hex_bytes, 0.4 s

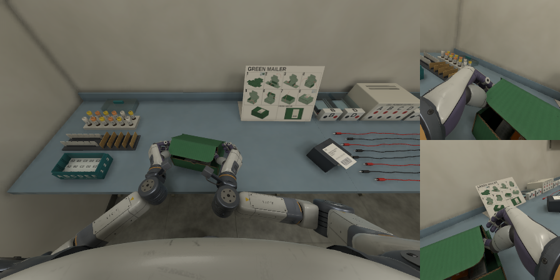R 45 496 338, -36 51 78, 75 -34 56, 27, tips 20 23 125, 21 68 124, 4 63 124, -12 63 122, -27 65 109. L -168 518 380, 42 47 78, 74 32 -59, 0, tips 25 -34 125, 27 -48 125, 5 -48 122, -12 -45 120, -27 -49 110. Base. Head 0 52. Camera 636, 0 79 62, 100 0 0

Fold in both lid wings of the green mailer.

86A98C6A3AEF658573AFB7FD77280E80086580680087B8018008808008018818008038007FC800800800FFF82D7F97F97FC7F6803800800800800800800800800800800800800800800
